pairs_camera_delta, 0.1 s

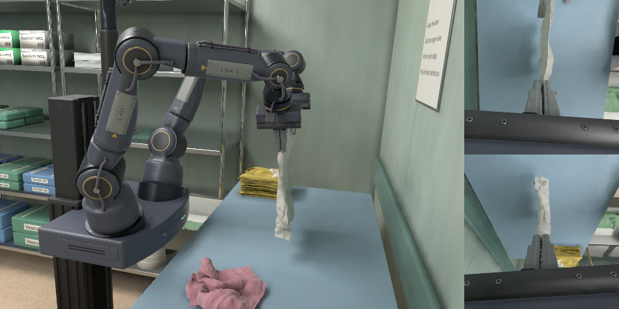R 133 -22 1040, 14 79 60, -98 1 22, 2. L 194 -77 1256, -4 100 -4, -95 -2 30, 2. Base. Camera 1409, 3 -97 -24

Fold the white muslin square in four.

R: position x=-6 y=-2 z=+18 rotation rx=-0.1 ry=-0.3 rz=+0.5 grip=+1 | L: position x=-5 y=-3 z=+23 rotation rx=+0.7 ry=-0.6 rz=+0.4 grip=+1 | base forward=+0 left=+0 turn_left=+0.0
